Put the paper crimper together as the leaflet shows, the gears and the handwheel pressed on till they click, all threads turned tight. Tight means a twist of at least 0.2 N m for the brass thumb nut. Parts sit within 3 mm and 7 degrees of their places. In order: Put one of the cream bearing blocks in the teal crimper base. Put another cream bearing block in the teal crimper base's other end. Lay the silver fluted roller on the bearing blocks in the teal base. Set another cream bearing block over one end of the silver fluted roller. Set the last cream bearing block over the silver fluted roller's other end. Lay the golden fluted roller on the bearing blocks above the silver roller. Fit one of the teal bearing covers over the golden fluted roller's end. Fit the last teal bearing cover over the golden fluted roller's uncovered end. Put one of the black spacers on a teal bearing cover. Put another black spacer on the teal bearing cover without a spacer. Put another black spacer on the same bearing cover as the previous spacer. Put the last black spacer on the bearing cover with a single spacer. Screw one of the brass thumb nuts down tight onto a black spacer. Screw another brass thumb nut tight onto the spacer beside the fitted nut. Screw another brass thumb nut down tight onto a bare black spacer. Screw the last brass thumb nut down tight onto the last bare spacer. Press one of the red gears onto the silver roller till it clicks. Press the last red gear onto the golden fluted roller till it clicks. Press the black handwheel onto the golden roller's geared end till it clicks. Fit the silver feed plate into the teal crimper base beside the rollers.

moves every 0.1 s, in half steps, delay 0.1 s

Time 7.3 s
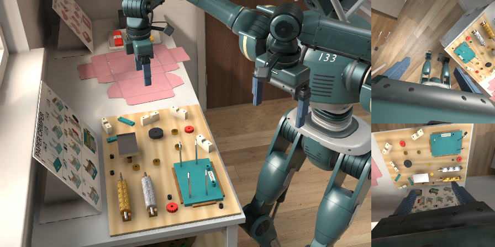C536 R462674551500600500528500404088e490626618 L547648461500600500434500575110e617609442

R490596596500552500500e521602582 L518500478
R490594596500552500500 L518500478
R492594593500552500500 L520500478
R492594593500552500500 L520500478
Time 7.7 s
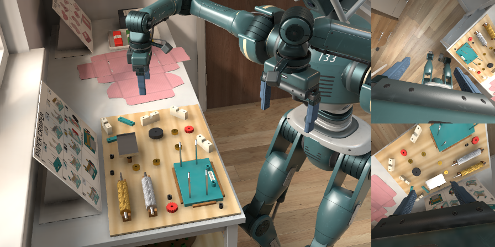C536 R460694572499600500490500401088e494647636 L551648457500600500434500575110e622611440

R490596596500552500500 L520500478e522502496
R490594596500550500500e558556550 L518500478
R490594594502550500500e557538542 L518500478
R492594595502552500500e554534535 L518500478
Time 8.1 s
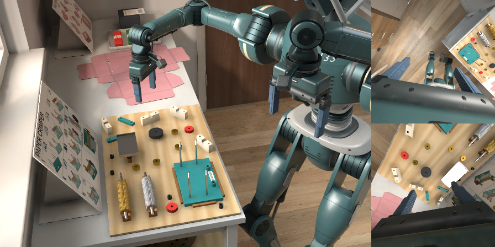C536 R458714592500600499454499411088e505663648 L555648452500600500434500575110e626612439

R489596592500552500500e551534529 L516500480
R491596587500550500500e541516522 L514500482
R492596581500548500500e526496515 L514500482
R493586571500540500500e511484509 L512500485
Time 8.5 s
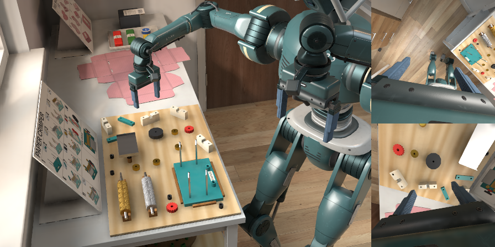C536 R456735611500600500424500435088e515669654 L559648448500600500434500575110e630613438

R495564547500524502500e498478502 L511500487
R496540523e494482499 L509500489
R499518508
R500506502500500500500
